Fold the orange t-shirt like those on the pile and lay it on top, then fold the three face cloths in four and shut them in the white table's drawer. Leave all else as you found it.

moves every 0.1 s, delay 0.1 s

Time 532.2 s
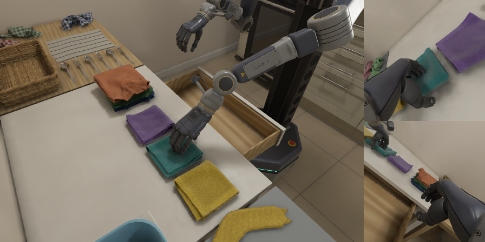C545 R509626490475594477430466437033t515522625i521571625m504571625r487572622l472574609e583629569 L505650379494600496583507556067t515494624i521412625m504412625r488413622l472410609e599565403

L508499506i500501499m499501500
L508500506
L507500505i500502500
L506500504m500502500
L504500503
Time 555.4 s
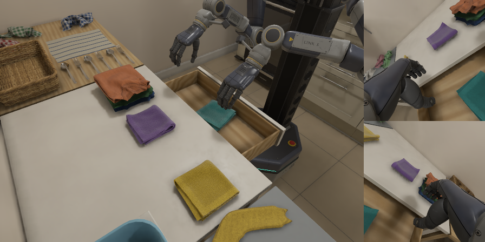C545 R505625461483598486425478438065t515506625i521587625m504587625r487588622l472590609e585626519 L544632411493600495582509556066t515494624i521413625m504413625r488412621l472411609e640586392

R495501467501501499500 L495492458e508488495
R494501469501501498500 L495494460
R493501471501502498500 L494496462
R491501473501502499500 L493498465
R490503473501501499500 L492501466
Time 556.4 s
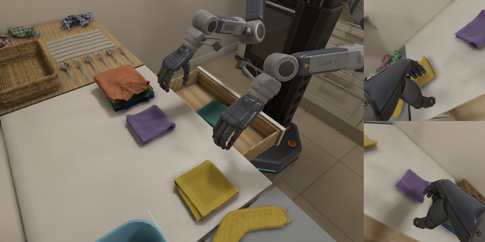C545 R495629426490599493420487441065t515506625i521587625m504587625r487588622l472590609e575609495 L535631367493600495582509556066t515494624i521413625m504413625r488412621l472411609e640577389

R486509476500502499500 L491507472
R487510479501502499500 L492508476500500500500
R489509483501501499500 L493508480
R491509487500501499500 L494508484500500499500
R493509490500501499500 L495507489
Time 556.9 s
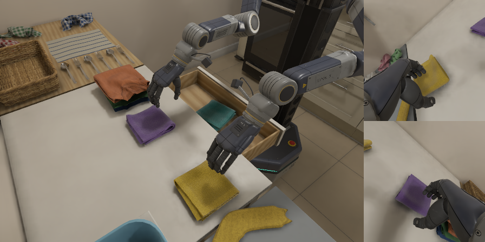C545 R487635413492600495419491443065t515506625i521587625m504587625r487588622l472590609e565598488 L530636351493600496582508556066t515494624i521413625m504413625r488412621l472411609e631578390

R494509494500501499500 L497507493
R496508498500501499500 L498507497
R498508500 L498507499
R499509500 L498508501
R499509500 L499508501
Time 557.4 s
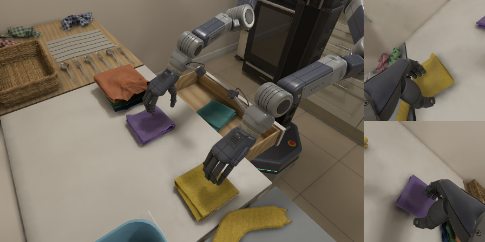C545 R484640409494600496417493444065t515506625i521587625m504587625r487588622l472590609e559592487 L528640347494600496583507556066t515494624i521413625m504413625r488412621l472411609e625580393

R499508501 L499508501
R499508501 L499508501
R499508501 L499508501
R500508501 L500508501
R500507502 L500507501
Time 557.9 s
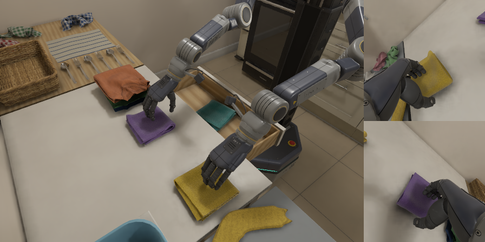C545 R483646408494600496417493444065t515506625i521587625m504587625r487588622l472590609e556590488 L527646346494600496583507556066t515494624i521413625m504413625r488412621l472411609e623582394

R501506502 L500507501
R501506502 L500506502
R501505502 L501505502
R501503503 L501503502
hold
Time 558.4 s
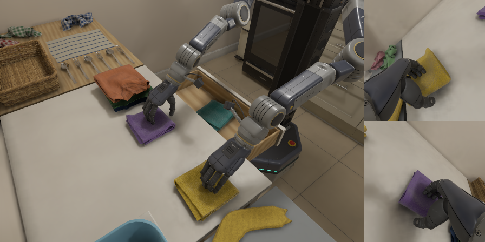C545 R483650408494600496417493444065t515506625i521587625m504587625r487588622l472590609e554589488 L527650346494600496583507556066t515494624i521413625m504413625r488412621l472411609e621584396

hold
hold
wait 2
R501499504 L501499503i501500500
Ri500501500
Lm501501501
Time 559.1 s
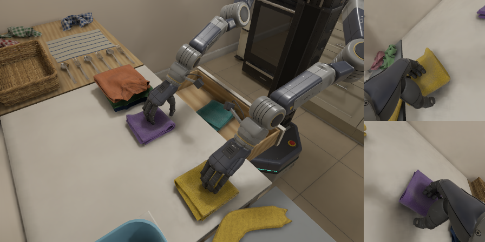C545 R483650409494600496417493444066t515506625i521587625m504587625r487588622l472590609e554590489 L527650346494600496582507556067t515494624i521412625m504412625r488412621l472411609e621584396

hold
hold
R505499505 L504499505m500501500e503497498
R509499507 L508500507i500501500
R512500509 L511499508
R512500510500500501500 L511499508500500501500
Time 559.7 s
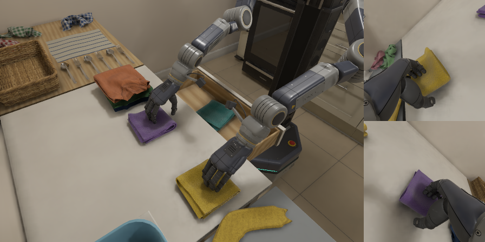C545 R485650410494600496417493444066t515506625i521588625m504588625r487588622l472590609e558594489 L529650348494600496582507556067t515494624i522412625m504412626r488412621l472411609e624584395

R512500510i501499500 L511500509m500501499
R512500510499500501500 L511500509499500500500i499501500
R513500510m501499500 L512500510499500500500
R514500510i500499500e516512504 L513500510500500501500
R514500510499500500500m500498500 L513499510500500501500e516501498
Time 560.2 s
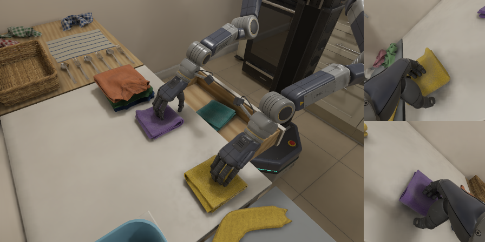C545 R492650415492600495418490444066t515506625i522588625m504588625r487588622l472590609e567604493 L535651352492600495582509556066t515494624i521413625m504413625r488412621l472411609e633586393

R514500511499500501500 L513500510499500501500
R514500511 L513500510499500501500m499501500
R514501511500500501500i499499500 L514500511499500501500
R514501511499500502500 L514500511499500502500m499500501
R514501511498500503500 L514501511498500503500
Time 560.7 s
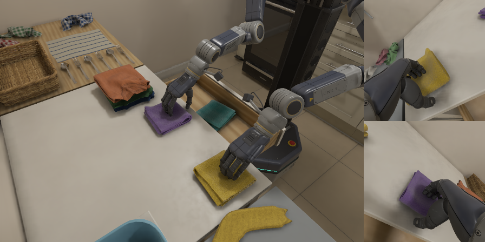C545 R499651420490599493418488444066t515506625i521587625m504587625r487588622l472590609e576611497 L542651357490599493582513556066t515494624i521413625m504413625r488412621l472411609e644588392

R514501510497500505500 L514502510497500504500
R513502510496500506500 L513502510496500505500i501501500
R512503509495500507500 L512503509496500507500m501501500e520516511
R511504508495500507500 L510504508495500508500
R509504508494500508500 L510504508494500508500
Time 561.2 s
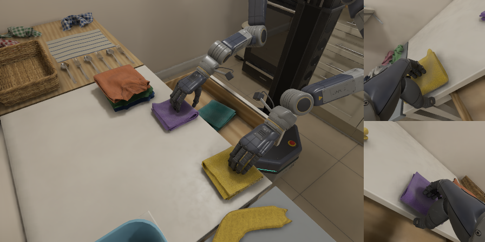C545 R506652424479597486420475446065t515506625i521587625m504587625r487588622l472590609e584620507 L549652361479597486580525554067t515494624i521413625m504412626r488412621l472411609e656596397

R508505507493500509500 L509504508493500509500m500502499
R508505506493500510500m500500499 L508505506493500510500
R507504506493500510500 L507505505494500510500i499500500
R506505506494500509500 L506504505494500509500
R506505505494500509500i501499501 L506504505493500509500
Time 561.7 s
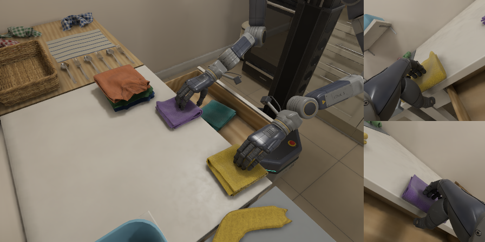C545 R510654427462589474426454450066t515506625i521587625m504587625r487588622l472590609e589627520 L552654364462589475573546550066t515494624i521413625m504413625r488412621l472411609e665611412

R505504504494500509500m500500501 L506504505493500509500
R505504504494500508500 L505504504494500508500
R505504504494500508500i500499500m500499501 L505504504495500508500i501500500
R504504504494500508500 L505504504495500508500
R503503504495500507500 L504504503495500507500
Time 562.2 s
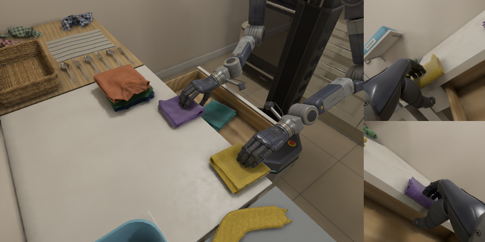C545 R512656428448578465436438456066t515506625i521587626m504588626r487588622l472590609e590629528 L555656366448578465564563544066t515494624i521412625m504413625r488412621l472411609e666622429

R503503504495500506500 L503503503495500506500m500501500
R503502503495500506500i500499499 L503503503496499506500m500501501
R503502503496500506500 L503502503496499506500
hold
R501500501499500501500i499499500 L501500501i500501500
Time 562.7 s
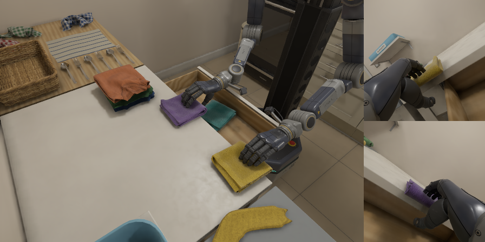C545 R513657429440569459444427461066t515506625i521587625m504588626r487588622l472590609e589630532 L556657366440568459556573539067t515494624i521412625m504412626r488412621l472411609e663627441

Rm500499499 Li499502501
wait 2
Lm500501499
R500499500
R500499499 Li500501499
hold
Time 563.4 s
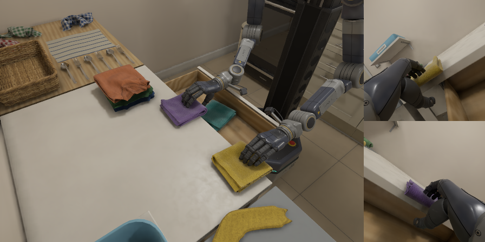C545 R513657429439568459444427461065t515506625i521587625m504587625r487588622l472590609e589630532 L556657366440568459556573539066t515494624i521413626m504412625r488412621l472411609e663627441

Ri500500501m500499501
R500500501
Ri501500500
R499499501t500504500i501497500m500495500r500495500l500496500 L500499501t500494500i500506500m500505500r500505500l500506500
R498498500l500496500 L499498500
R497497500t500504500i500496500m500495500r500495500l500497500 L499497499m500505500r500505500l500505500
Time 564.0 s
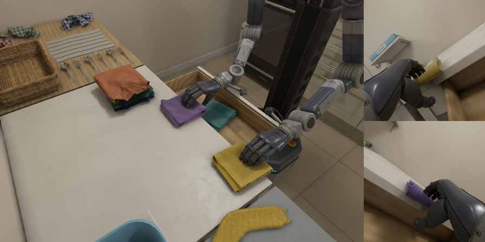C545 R513657429439568459444427461062t515508625i521586626m504585626r487586622l473587610e589630532 L556657366440568459556573539062t515491624i521414625m504414625r488414621l472414609e663627441

R497497500t500504500i500496500m500495500r500495500l499501499 L499497498t500496500i500505500m500505500r500505500l500505500
R497497500t500504500i500496500m500495500r500495500l499503498 L499496498t500496500i500505500m500505500r500505500l500506500
R498496500t500504500i500495500m500495500r500495500l499505498 L499496499t500496500i500505500m500505500r500505500
R499496501t500504500i500495500m500495500r500495500l499508498 L499496500t500496500i500505500m500505500r500505500l500505500
R499496501t500504500i500495500m500495500r500495500 L499496500t500496500i500505500m500505500r500505500l500506500
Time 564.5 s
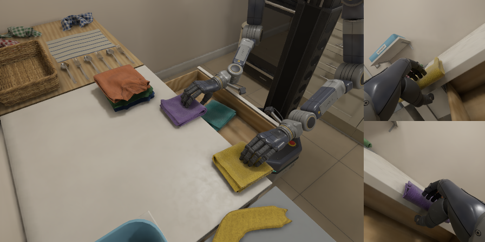C545 R511655428439568459444427462050t515514625i521580626m504578626r487579622l473583611e589630531 L555656365440568459556573539049t515485624i521421625m504421625r488421621l472422609e663627440

R499496500t500504500i500494500m500494500r500495500 L499495501t500496500i500505500m500505500r500505500
R500496500t500504500i500494500m500494500r500495500 L500495501t500496500i500505500m500505500r500505500l501505500
R500496501t500504500i500494500m500494500r500494500 L500495501t500496500i500505500m500505500r500505500l501505500
R500496501t500504500i500493500m500494500r500494500 L500495501t500496500i500505500m500505500r500505500l500505500
R501495501t500504500i500493500m500494500r500494500 L501496501t500496500i500505500m500505500r500505500l500505500
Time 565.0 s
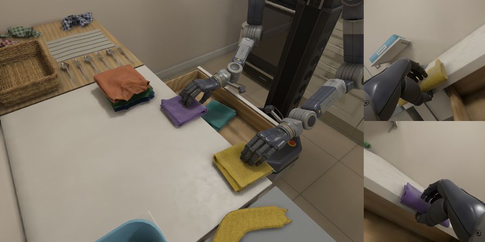C545 R511654428440568459444427461036t515519625i521571626m504570626r487570622l472590609e589630531 L554654365440568459556573539037t515479624i521428625m504428625r488428622l473431609e663627439

R501495502t500504500i500493500m500494500r500494500 L501496502t500496500i500505500m500505500r500505500l500505500
R501496502t499505500i500493500m500494500r500494500 L501495502t500496500i500505500m500505500r500505500l500505500
R502497502t499505500i500493500m500494500r500494500 L502496502t500496500i500505500m500505500r500505500l500505500
R502498502t500505499i500493499m500494499r500494500 L502497502t500495500i500505500m500505500r500505500l500505500
R502498502t500505499i500493499m500493499r500494500 L502498503t500495500i500505500m500505500r500505500l500505500
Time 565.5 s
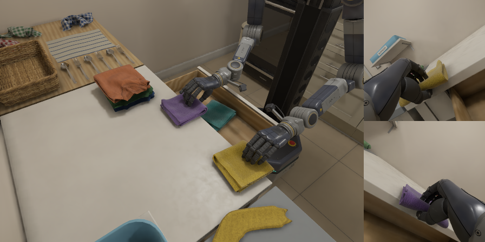C545 R511652429439568459444427461020t515526625i521561626m504561626r487562622l472590609e589630532 L555652365440568459556573539024t515474624i521435625m504435625r488436622l472438609e664626439

R502498502t500505500i500493500m500494500r500494500 Lt500495500i500505500m500505500r500505500l500505500
R502499502i500494500m500494500r500494500 L502498502t499495500i500505500m500506500r500505500l500505500
R502499503t500504500i500493499m500494499r500494499 L503498502t499495500i500506500m500506500r500505500l500505500
R502499503t500506500i500491498m500493499r500494499 L503499502t500495500i500506500m500506500r500505500l500505500
R502500502t500507499m500493499r500494499 Lt500494500i500507500m500507499r500505500l500505500
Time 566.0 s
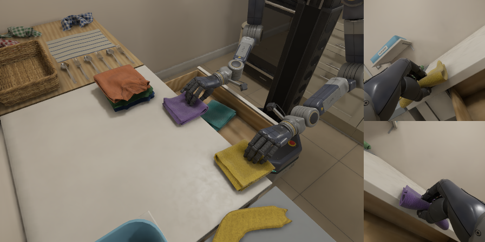C545 R512651429439568459444427461011t515528625i522554626m504555626r487553622l472590609e589630533 L556652366440568459556573539012t515468625i521441626m504441626r488443622l472446609e665626439

Rt500502499m500493499r500495500 L501499502t500493499i500508499m500508498r500506500l501505500
Rt501512497i498492497m500495497r500496500 Lt500497499i500509498m500508498r500506500
Rt503530489i497483493m501491494l501499500 Li500510498m500508499r500506499
Rt505545479i497476488m501487492l501498501 Lt501486496i499509497m500505497r500505499
Rt507547475i497473486m501485492 Lt503467488i498516493m501508495
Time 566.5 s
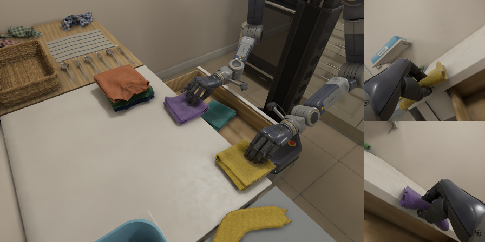C545 R513651429439568459444427461006t515531625i522552626m504552626r487549622l472589609e590630533 L556651366440568459556573539009t515471626i522447626m504446627r487450622l473451609e666626439

Rl500497501 Lt505453477i497524488m501512492
Rm497486492l500498500 Lt507451473i497527486m501514492
Rm497485492l500499500 Lr502508496
Ri497472485 Lt507453473i497528486m502516492
Rt506545475l500499500 Li497529485
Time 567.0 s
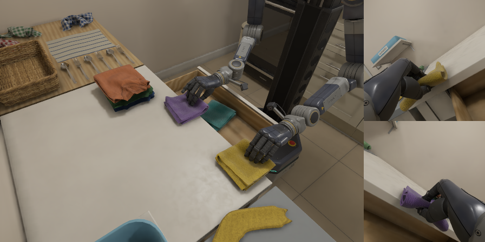C545 R513651429439568459444427461004t515533624i521552626m507552626r487549623l472587610e590630533 L556651366440568459556573539004t515464625i522446627m501446626r487452622l473452609e666626439

Rm498484491
Lt506454472
R501499502l500499500 L501500501
R502496503i496471485 L503497502r501504498
R504494504 L504494503
R505492504500500499500l500499500 L505491504
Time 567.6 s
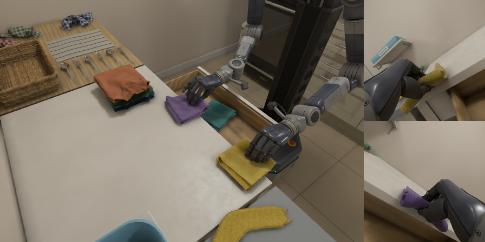C545 R513650430439568459444427461004t515533624i522552626m506552627r487549622l472585610e590630534 L557651366440568459556573539004t515464625i521445627m501446626r488454621l473452609e666626440

R506490504 L506490505
R507489505 L507489505500500499500i497530485
R507489506 L508488506
R508488506501500500500 L508487507501500500500
R508487507501500499500 L508487507501501500500
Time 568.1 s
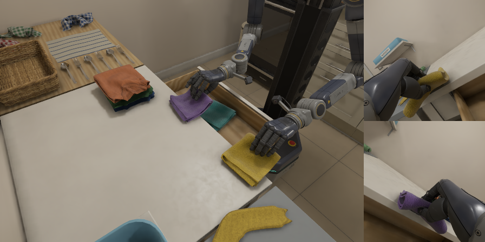C545 R517645432440569459443428461004t515533624i522552626m505552627r487549622l472584610e590631537 L560645369440569459557572539003t515464625i521445627m501446626r488455620l473452609e671625440

R509486508l500499500 L509486508501501499500
R510485509501499499500 L510485508501501498500
R511484510501499498500 L511484509501501498500
R510485510501499498500 L511485511501501498500
R508486510501499498500 L508486511501501498500
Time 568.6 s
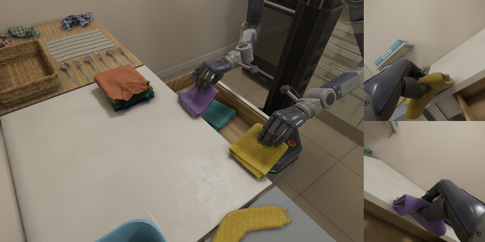C545 R522638436443571460441430459004t515533624i522552626m505552627r487548622l472583610e590632542 L566638373441571461559570539003t515464625i521445627m501446626r488455620l473452609e680620438

R504489511501498498500 L504489510501502498500t506454472
R499492512501498499500 L499492511501502498500
R494495515 L495495513501502499500
R490496519500499499500 L492496516
R488497522500498499500 L491497519500501499500
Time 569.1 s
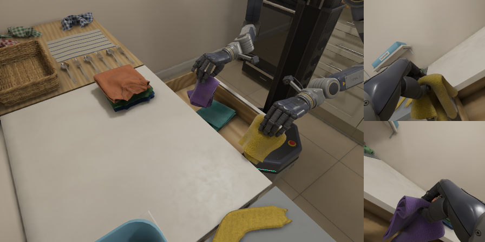C545 R522633443445573460441432456004t515533624i522552626m505552627r487548622l472582610e590632548 L566634379442574465562568539003t516464625i521445627m501446626r488456620l473452609e685617435

R487498524500498500500m500483491 L489497521500502499500
R486499524500498500500 L488498520
R485500523 L488499519500502500500e492506504
R483501523500498500500t506545475 L487501519500502500500e492506503
R482503522e499498515 L485503519500502500500e489507505
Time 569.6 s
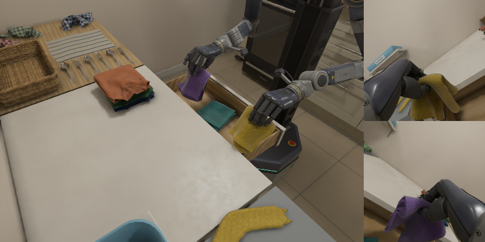C545 R514633455448574458442433454004t515533624i522552626m503551627r487548622l472583610e590631557 L560633389442574466564567537003t516464625i521445627m501447626r488456620l473452609e681620439

R481505521500499501500t506546474 L483505518500502501500e487507505
R482506517499498501500 L483507516500502501500e487507504
R482508515 L484508512499502501500e487507504
R485509511499499501500 L487509508499502501500
R487510507499498501500 L489510505
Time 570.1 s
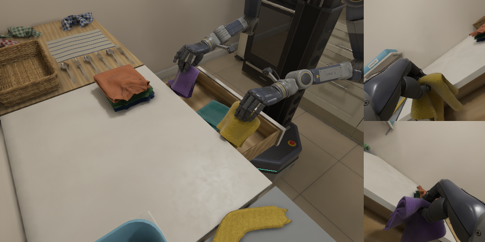C545 R504636464448573456444432453003t515533624i522552626m503552627r487548622l472583610e590630563 L550637397440573468565568534003t516464625i521445627m501447626r488456620l473452609e674624442

R488512505499498501500 L489512503500501501500
R489513503 L490514502499501502500
R490514501499499501500 L491514501499501502500
R492514500499499502500 L493513500499501501500
R495512499 L495512499
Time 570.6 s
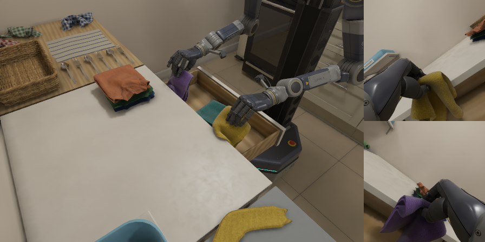C545 R498644466448571453447430453003t515533624i522552626m503552627r487548622l472583610e589630561 L544644398437571468563570532003t516464625i521445627m501447626r488456620l473452609e667628448

R496510499499500501500 L496510498500501501500
R497509499 L497509498
R497508499 L497508499499500501500
R498507498 L498507499
R499506499 L499506499
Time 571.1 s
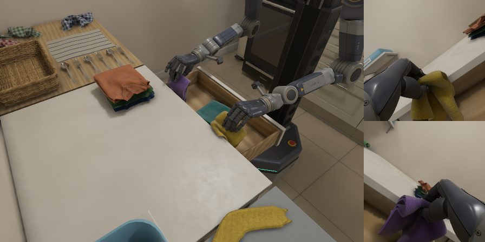C545 R495649465447570452448429453003t515533624i522552626m503552627r487548622l472583610e590631558 L542650397436570468563572531003t516464625i521445627m501447626r488456620l473452609e663629450

R500505499499500501500 L499505499
R499504499 L499504500
L500502500
hold
hold
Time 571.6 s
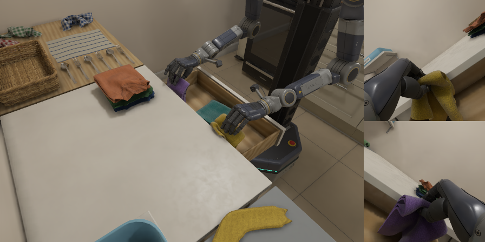C545 R494652464447569452448428454003t515533624i522552626m503552627r487548622l472583610e590631556 L541652396436570468563572531003t516464625i521445627m501447626r488456620l473452609e661630452

hold
hold
hold
hold
Ri496470484
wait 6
Le501500497
Le501499496
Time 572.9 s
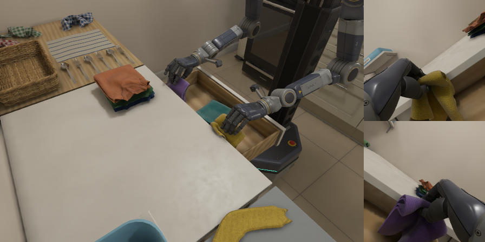C545 R494652464447569452448428454003t515533624i521552626m503552627r487548622l472583610e590631556 L541652396436570468563572531003t516464625i521445627m501447626r488456620l473452609e661630452

L501500500500500501500e502499496
Le502499496
hold
hold
L500499501
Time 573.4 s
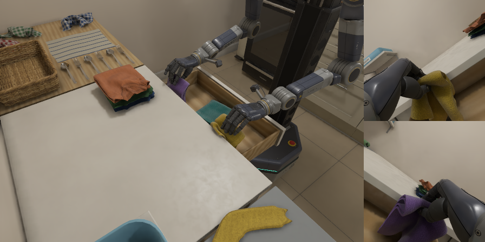C545 R494652464447569452448428454003t515533624i521552626m503552627r487548622l472583610e590631556 L541652396435569468562572531003t516464625i521445627m501447626r488456620l473452609e662630451

Le501499496
hold
hold
Le502499495
hold
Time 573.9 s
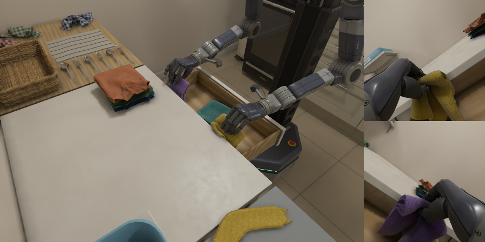C545 R494652464447569452448428454003t515533624i521552626m503552627r487548622l472583610e590631556 L541652396435569468562572531003t516464625i521445627m501447626r488456620l473452609e662629450

Le503499492
Le504498490
Le506496483
Le509493473
Le513488459
Le515483448
Le511491467
Le508494478
R501502501 L501499501e507495482
R502505501501500500500 L502498502e508496483
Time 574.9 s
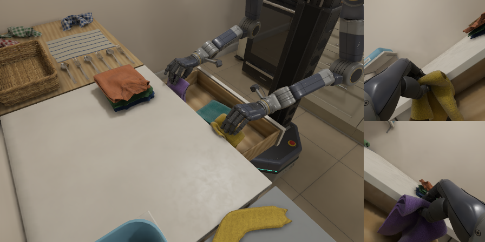C545 R495652464447569452448428454003t515533624i521552626m503552627r487548622l472583610e590631556 L541652396435569468562572531003t516464625i521445627m501447626r488456620l473452609e662629449

R502507502501500499500 L503498502e518483449
R503507502501500499500 L504499502e518462408
R505508503502500499500 L505500502
R507509505502500498500 L506499501
R509511508502500498500 L505497504
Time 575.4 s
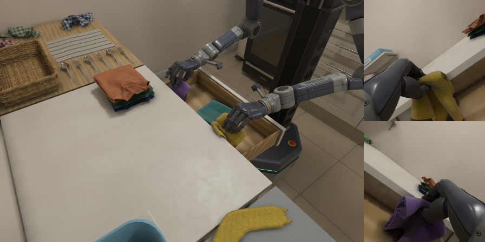C545 R496656465448572454447431452003t515533624i521552626m503552627r487548622l472583610e591631556 L543651397436570468562572531003t516464625i521445627m501447626r488456620l473452609e668619424

R512511509502500497500 L505496504
R513511508503500496500 L505498504
R513512507504500495500 L505499503
R513513508505500494500 L505499503
R513512509506500494500 L504499503
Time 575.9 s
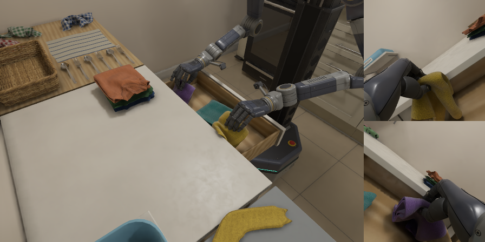C545 R502663469454578458442438448003t515533624i521552626m503551627r487548622l472583610e594631560 L545651399435570468562572531003t516464625i521445627m501447626r488456620l473452609e671618424

R513511508506500494500 L503499503
R513511508507500493500 L503499503
R512511508507500492500i496471484
R511510508507499492500 L502499501
R510509507507500492500
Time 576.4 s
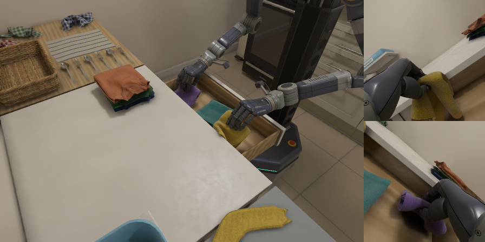C545 R509670474465588468435453441003t515533625i522552626m503551627r487548622l472583610e593629565 L546650400435569468562572531003t516464625i521445627m501447626r488456620l473452609e672618425

R510508506507500492500
R509506506507500493500 L501500501
R509505506506500493500
R507504505506500494500m502484491 L501499501
R506503504505500495500 L501499501
